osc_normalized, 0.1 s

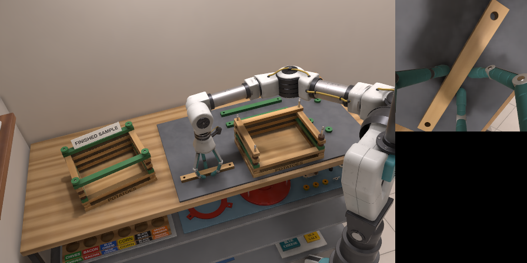R 582 109 23, 0 0 -100, -84 54 0, 31, tips 0 -26 199, 14 9 200, -19 12 200. Base. Camera -151 800 1144, 55 -50 -66, -74 -67 -11

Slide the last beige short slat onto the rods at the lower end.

[0.000, 0.000, 0.000, 0.000, 0.000, 0.000, 0.69, 0.000, 0.000, 0.000, 0.013, 0.010, -0.005, 0.014, -0.006, 0.000, 0.000, 0.000, 0.000]
